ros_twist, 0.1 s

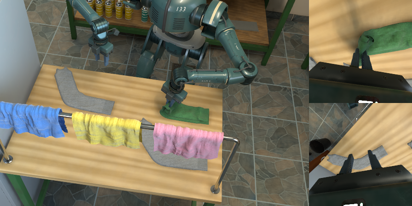R 447 -178 974, 0 0 -100, 17 99 0, 44. L 434 184 863, -1 -13 -99, 18 98 -13, 9. Base. Camera 1440 508 2210, -57 -23 -79, -45 89 7

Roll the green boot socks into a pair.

right_twist: {linear: {x: 0.000, y: 0.000, z: 0.000}, angular: {x: 0.00, y: 0.00, z: 0.00}}
right_gripper: {position: 0.044}
left_twist: {linear: {x: -0.008, y: 0.051, z: 0.013}, angular: {x: -0.56, y: 0.03, z: 0.34}}
left_gripper: {position: 0.007}
cmd_vel: {linear: {x: 0.000, y: 0.000}, angular: {z: 0.00}}
